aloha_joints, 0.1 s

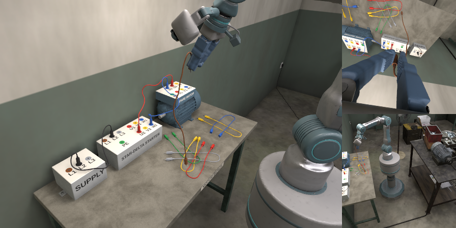R joints -50 -10 102 -11 68 36, 340 305 491, 36 16 -92, -30 95 5, 11. Torso joints 179. Base. Camera -196 765 731, 70 -50 -52, -56 -83 4
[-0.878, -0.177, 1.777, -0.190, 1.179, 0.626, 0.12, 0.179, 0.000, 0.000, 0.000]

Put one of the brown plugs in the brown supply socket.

[-0.898, -0.127, 1.758, -0.198, 1.147, 0.654, 0.00, 0.179, 0.000, 0.000, 0.000]
